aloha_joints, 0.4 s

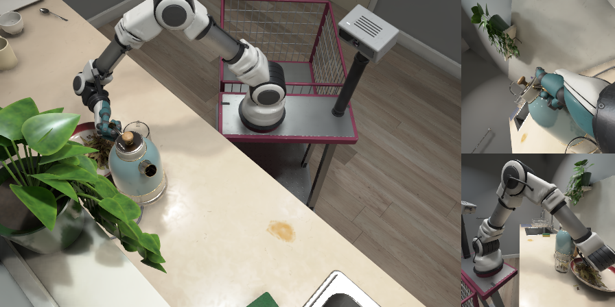R joints 88 38 9 100 70 102 -53, 532 -518 202, 36 93 -3, 93 -36 7, 0, tips 54 100 78, 23 46 76, 6 35 57, -12 45 64. Camera 1175 -284 1099, -54 5 -84, 1 100 5
[1.543, 0.666, 0.156, 1.748, 1.215, 1.787, -0.932, 0.00, 0.054, 0.100, 0.078, 0.023, 0.046, 0.076, 0.006, 0.035, 0.057, -0.012, 0.045, 0.064]

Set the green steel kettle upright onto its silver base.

[1.517, 0.559, 0.085, 1.828, 1.237, 1.571, -0.930, 0.00, 0.064, 0.096, 0.080, 0.022, 0.067, 0.098, 0.005, 0.070, 0.105, -0.012, 0.064, 0.098]
